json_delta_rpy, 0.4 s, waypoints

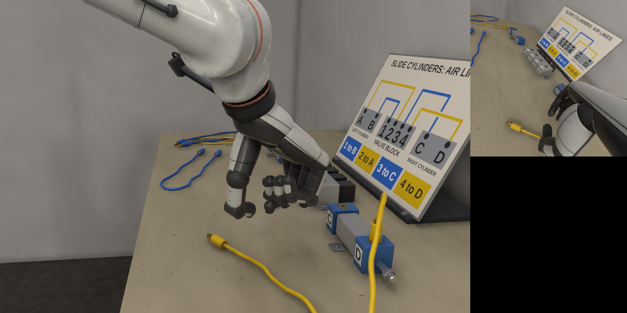R 712 -54 70, -15 9 -99, 92 38 -11, 9, tips 24 45 154, 25 89 157, 9 62 105, -14 57 94, -31 55 85. Base. Camera 533 -594 332, 24 93 -28, 97 -25 0

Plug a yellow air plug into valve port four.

{"arm": {"position": {"x": -39.8, "y": 26.8, "z": -48.6}, "rotation": {"roll": 25.6, "pitch": 3.9, "yaw": 3.6}, "grip": 0.06, "thumb": {"thumb_x": 0.0, "thumb_y": -0.5, "thumb_z": 0.2}, "index": {"index_x": -0.2, "index_y": -0.2, "index_z": -0.3}, "middle": {"middle_x": -0.5, "middle_y": 0.6, "middle_z": -0.2}, "ring": {"ring_x": -0.1, "ring_y": -0.1, "ring_z": 0.0}, "little": {"little_x": 0.5, "little_y": 0.1, "little_z": -0.4}}, "base": {"forward": 0.0, "left": -0.1, "turn_left": 0.0}}
